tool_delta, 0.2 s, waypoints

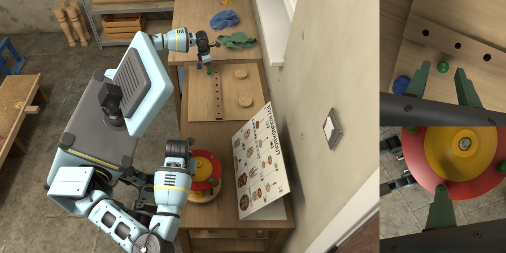R -88 988 544, 1 99 10, 97 1 -23, 0. L 39 1139 1338, 17 99 2, 13 0 -99, 40. Base. Camera 1190, -5 78 62, 100 6 0

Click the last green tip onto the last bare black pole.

R500500500 L497500515500500500500 B500500500
